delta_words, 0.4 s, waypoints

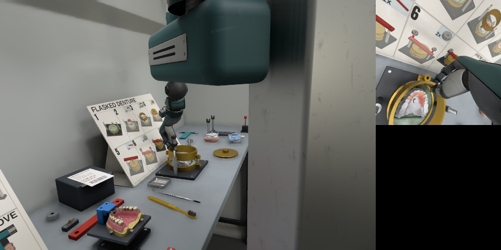R -67 294 907, 28 95 -13, -63 28 72, 0, tips 15 41 124, 21 54 125, 2 53 124. Base. Camera 364, -1 22 98, 100 4 0

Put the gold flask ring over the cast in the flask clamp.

R right 1 down 8 tipaway 0 open 1t501533482i498477488m503488493 B500500501
